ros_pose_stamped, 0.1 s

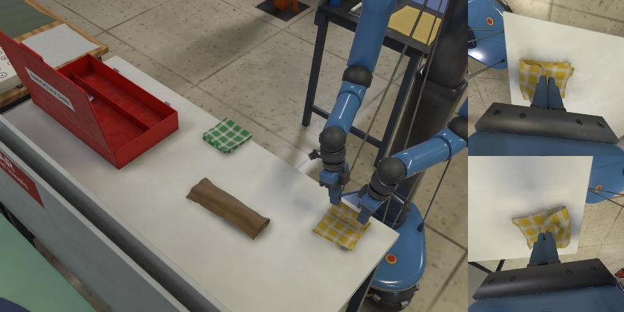R 493 -7 87, 7 30 -95, -100 -1 -8, 3. L 495 97 87, 8 -10 -99, 100 0 8, 5. Base. Camera 1457 400 1305, -52 -46 -72, -68 74 3
right_pose: {position: {x: 0.4931, y: -0.0073, z: 0.0870}, orientation: {x: -0.706, y: 0.691, z: 0.080, w: 0.133}}
right_gripper: {position: 0.0031}
left_pose: {position: {x: 0.4950, y: 0.0966, z: 0.0874}, orientation: {x: 0.706, y: 0.705, z: -0.007, w: 0.062}}
left_gripper: {position: 0.0053}
base: {forward: 0.0000, left: 0.0000, turn_left: 0.000}

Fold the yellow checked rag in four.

right_pose: {position: {x: 0.4925, y: -0.0074, z: 0.0876}, orientation: {x: -0.706, y: 0.691, z: 0.079, w: 0.133}}
right_gripper: {position: 0.0051}
left_pose: {position: {x: 0.4944, y: 0.0963, z: 0.0883}, orientation: {x: 0.706, y: 0.706, z: -0.006, w: 0.061}}
left_gripper: {position: 0.0043}
